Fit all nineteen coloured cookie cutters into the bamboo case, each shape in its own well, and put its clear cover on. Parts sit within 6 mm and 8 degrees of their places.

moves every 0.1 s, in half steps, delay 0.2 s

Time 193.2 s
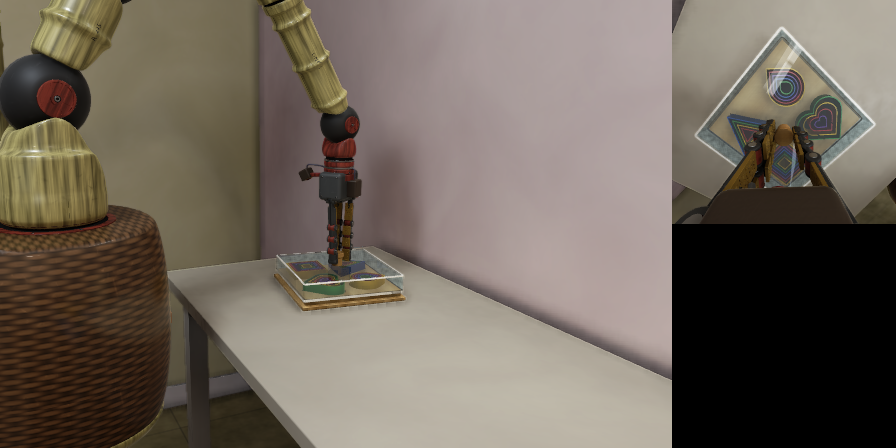C513 R506593580500600500456500410026e454440539

R500502497
hold
hold
R500502497500500500521
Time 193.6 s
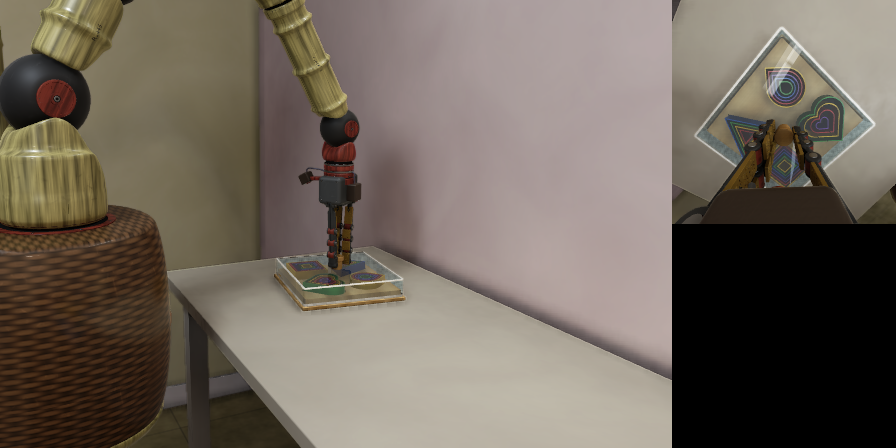C513 R506594580500600501456501410026e455441539

hold
hold
hold
hold
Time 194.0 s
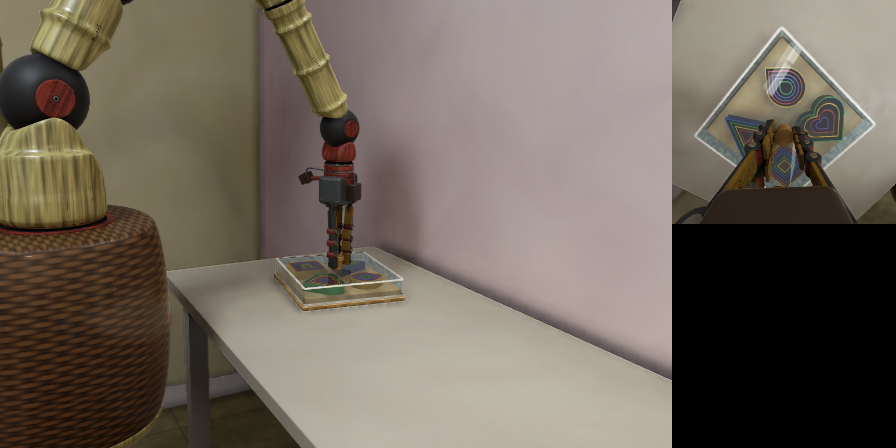C513 R506594580500600501456501410028e455442540

hold
hold
hold
R500490497500500500540
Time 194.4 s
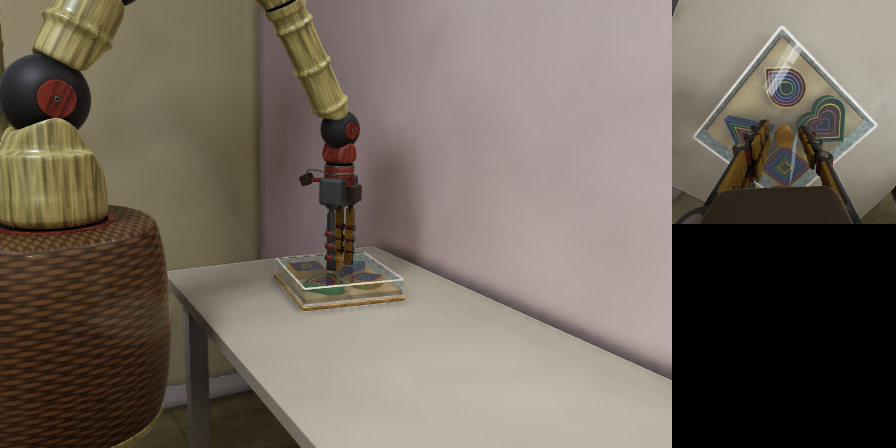C513 R506595580500600500456500410048e455442540

R500478497500500500540
R498458499500500500540
R497438498500500500540
R498420496500500500540
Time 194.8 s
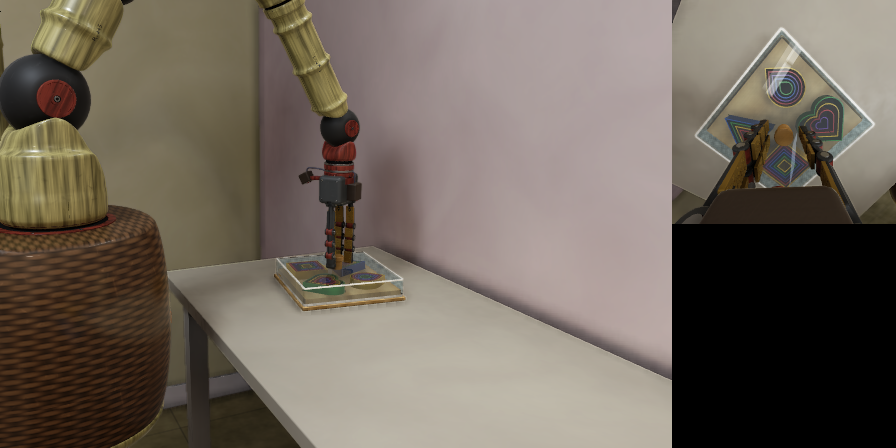C513 R506593580500600500456500410048e455441539

R500412497500500500540
R500412497502500501540
R501416498
R502430497499500502500
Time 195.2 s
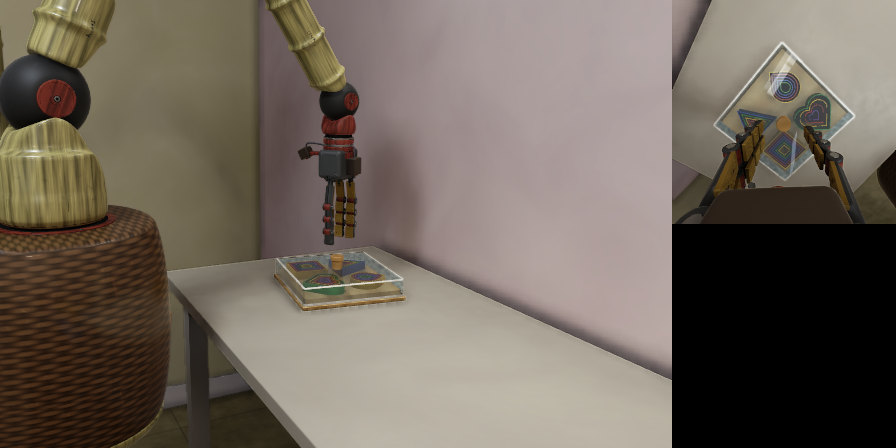C513 R506578580501600501456501410069e449432535

R501448498
R498470499
hold
hold
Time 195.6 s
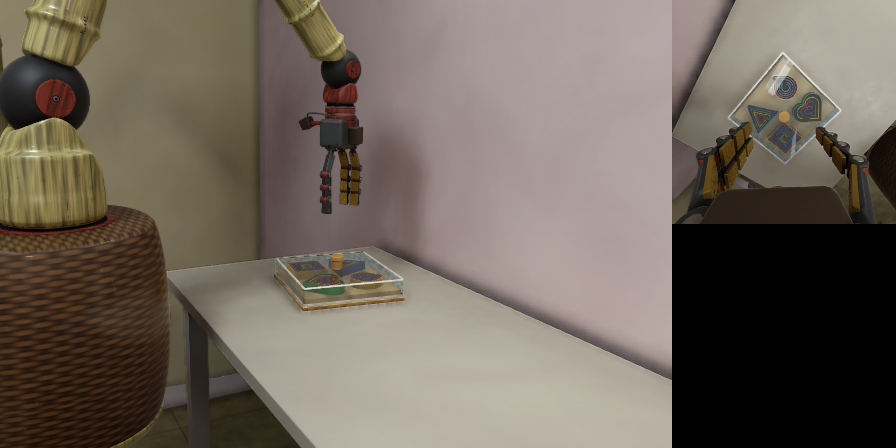C513 R506564580500600501456501410100e443425530

hold
hold
hold
hold
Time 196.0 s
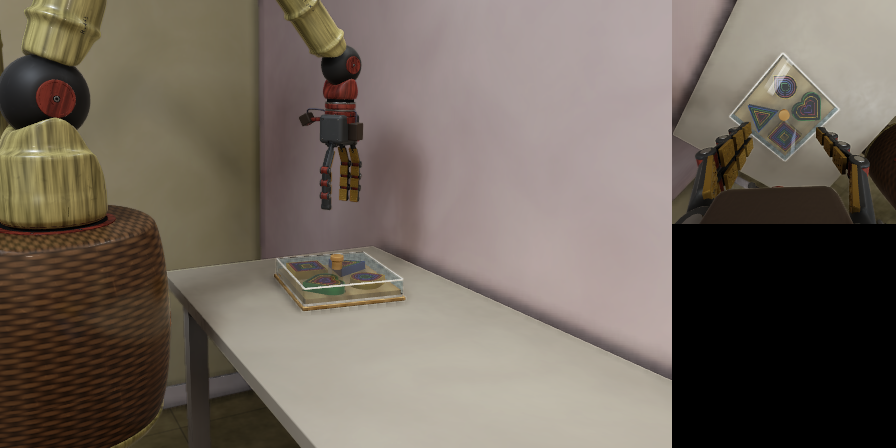C513 R506563580500600500456500410100e443425530

R500496497
hold
hold
hold
